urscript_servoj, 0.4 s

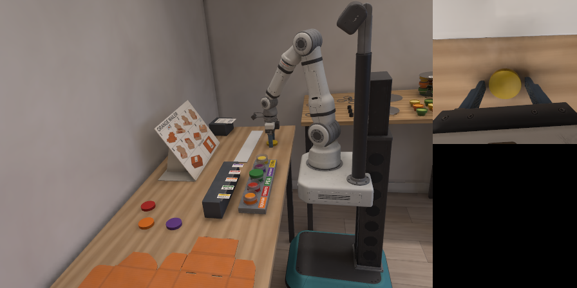R joints 30 6 142 0 33 -31, 326 -152 13, 0 0 -100, 3 -100 0, 75. Torso joints 413. Base. Camera 47 1439 730, 32 -86 -39, -95 -29 -13
servoj([0.5199, 0.0966, 2.4772, -0.0001, 0.5684, -0.5458])
rq_move(81)
set_torso([0.413])
set_base([0.000, 0.000, 0.0000])

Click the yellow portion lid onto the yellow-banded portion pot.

servoj([0.5193, 0.0963, 2.4762, -0.0008, 0.5700, -0.5447])
rq_move(130)
set_base([0.000, 0.000, -0.0002])
